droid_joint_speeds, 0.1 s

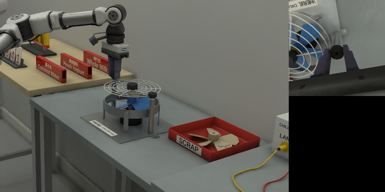R joints -25 105 79 91 75 100 129, 726 -204 153, 0 0 -100, 32 95 0, 27. Torso joints 543. Camera -665 -1216 667, 80 50 -33, 55 -84 5

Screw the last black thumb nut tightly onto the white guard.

[0.02, -0.14, -0.14, 0.01, 0.13, 0.13, 1.93, 0.84, 0.000]
